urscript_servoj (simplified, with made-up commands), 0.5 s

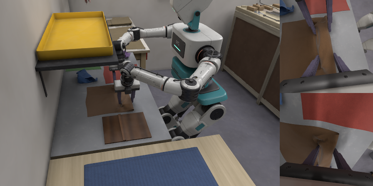R joints 85 15 -82 80 -87 78 -26, 502 48 19, 0 35 -94, -100 1 1, 60. L joints 86 48 -83 93 102 -80 -47, 500 177 20, 0 -34 -94, -100 1 0, 60. Torso joints 211. Base. Camera 657 1172 756, -19 -80 -56, -97 22 1
right: servoj([1.4856, 0.2576, -1.4250, 1.3877, -1.5174, 1.3614, -0.4505])
right: rq_move(136)
left: servoj([1.5070, 0.8413, -1.4566, 1.6169, 1.7815, -1.3966, -0.8237])
left: rq_move(136)
set_torso([0.211])
set_base([0.000, 0.000, 0.0000])

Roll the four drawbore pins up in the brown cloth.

right: servoj([1.4913, 0.3230, -1.4409, 1.6110, -1.5422, 1.3389, -0.2772])
right: rq_move(144)
left: servoj([1.4944, 0.9531, -1.4403, 1.8306, 1.7761, -1.3851, -0.7277])
left: rq_move(143)
set_base([0.000, 0.000, -0.0003])
